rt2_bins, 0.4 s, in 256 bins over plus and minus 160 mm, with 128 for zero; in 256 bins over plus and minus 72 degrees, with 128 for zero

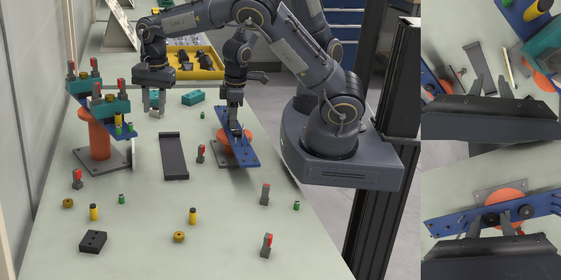R 335 -3 948, 0 0 -100, -10 99 0, 40. L 552 141 1032, 0 0 -100, 99 -15 0, 33. Base. Camera 305 1297 1536, 7 -89 -45, -99 -10 4

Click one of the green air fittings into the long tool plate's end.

0 128 128 128 128 128 217 163 128 128 128 128 128 128 178 128 128 128
